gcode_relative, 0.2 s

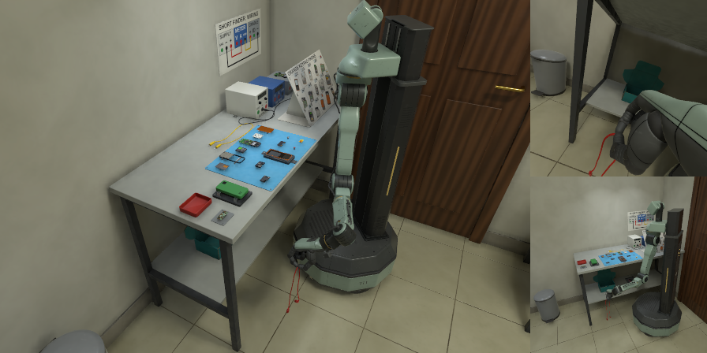R 406 420 485, 29 15 -94, 70 -71 11, 0, tips 23 47 129, 26 62 131, 8 54 76, -13 52 67. Base. Camera 706 1368 1668, -14 -80 -59, -98 18 -1

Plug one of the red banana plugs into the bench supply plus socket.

G91 G1 X0.0 Y0.0 Z17.2
